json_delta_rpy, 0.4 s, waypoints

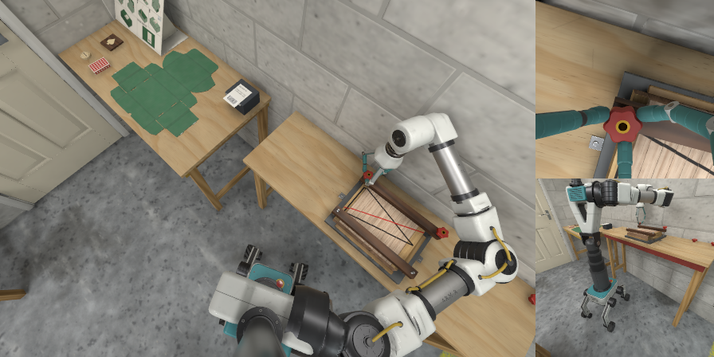R 560 -223 926, 0 0 -100, -61 -80 0, 29, tips 0 -23 198, 18 10 198, -17 10 198. Base. Head 20 69. Camera 106 10 1787, 34 13 -93, 34 -94 -1

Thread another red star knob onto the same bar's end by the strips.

{"arm": {"position": {"x": -0.7, "y": 1.9, "z": -2.0}, "rotation": {"roll": 0.0, "pitch": 0.2, "yaw": -62.2}, "grip": 0.28, "thumb": {"thumb_x": 0.0, "thumb_y": 40.7, "thumb_z": -16.4}, "index": {"index_x": -46.6, "index_y": -32.1, "index_z": -29.0}, "middle": {"middle_x": 46.9, "middle_y": -35.7, "middle_z": -31.8}}, "base": {"forward": 0.0, "left": 0.2, "turn_left": 0.0}}
